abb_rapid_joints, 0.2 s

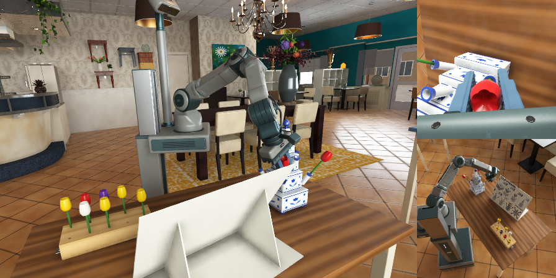R joints 36 62 -47 81 -106 -73 -49, 424 -502 192, 41 18 -89, -72 -54 -44, 28. Torso joints 587. Base. Camera 184 -1215 487, -2 97 -24, 100 1 -4
MoveAbsJ [36.3,62.0,-46.8,80.7,-106.4,-73.0,-49.4], vmax, fine, tool0;
g_MoveTo 27.8;
Set_torso [586.9];
Set_base [0.0,0.0,0.0];

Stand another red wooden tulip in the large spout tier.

MoveAbsJ [35.8,62.3,-46.4,81.6,-105.8,-72.0,-50.1], vmax, fine, tool0;
g_MoveTo 19.8;
